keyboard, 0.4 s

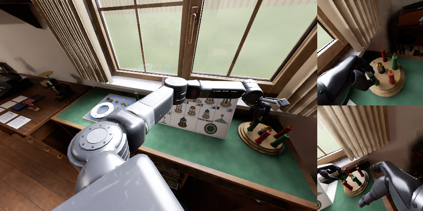R 603 384 115, -47 60 65, 83 4 56, 96, tips 15 -12 123, 21 106 124, 4 106 125, -13 107 122, -28 104 102. L 486 451 343, 14 96 -25, -91 3 -42, 11, tips 15 -33 124, 24 -57 125, 6 -60 125, -10 -42 56, -22 -42 51. Base. Head 54 41. Camera 582, -4 68 73, 100 5 0

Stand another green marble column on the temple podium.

L> f16 x11
